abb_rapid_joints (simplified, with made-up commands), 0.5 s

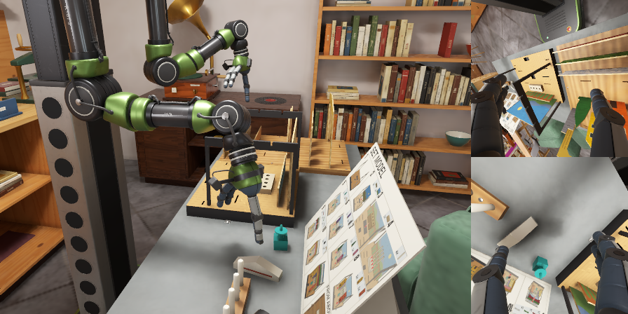R joints 4 -5 97 -21 -68 -136, 457 -271 88, -11 11 -99, -70 70 15, 126, tips 0 -75 146, 12 74 146, -12 74 147. L joints 47 -7 125 7 -106 -151, 318 376 250, 0 -56 -83, 36 77 -52, 126, tips 0 75 146, 12 -74 147, -12 -75 147. Torso joints 783. Base. Camera 593 -967 529, -19 91 -38, 98 21 0
T_ROB_R: MoveAbsJ [4.1,-4.7,96.5,-21.3,-68.4,-135.5], v10, fine, tool0;
T_ROB_R: g_MoveTo 126.1;
T_ROB_R: Set_thumb [0.0,-75.2,145.6];
T_ROB_R: Set_index [11.5,74.2,146.5];
T_ROB_R: Set_middle [-11.5,74.1,146.5];
T_ROB_L: MoveAbsJ [46.7,-7.4,125.3,7.1,-105.7,-151.0], v10, fine, tool0;
T_ROB_L: g_MoveTo 126.1;
T_ROB_L: Set_thumb [0.0,75.1,145.8];
T_ROB_L: Set_index [11.5,-73.8,146.6];
T_ROB_L: Set_middle [-11.5,-74.5,146.7];
Set_torso [782.7];
Set_base [0.0,0.0,0.0];

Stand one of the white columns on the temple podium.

T_ROB_R: MoveAbsJ [3.4,-4.9,97.0,-21.8,-68.8,-134.9], v300, fine, tool0;
T_ROB_R: Set_index [11.5,74.1,146.5];
T_ROB_R: Set_middle [-11.5,74.0,146.6];
T_ROB_L: MoveAbsJ [47.6,-7.1,124.6,7.5,-105.6,-151.7], v300, fine, tool0;
T_ROB_L: Set_thumb [0.0,75.2,145.8];
T_ROB_L: Set_index [11.5,-73.9,146.6];
T_ROB_L: Set_middle [-11.5,-74.5,146.8];
Set_base [26.9,-109.9,0.0];
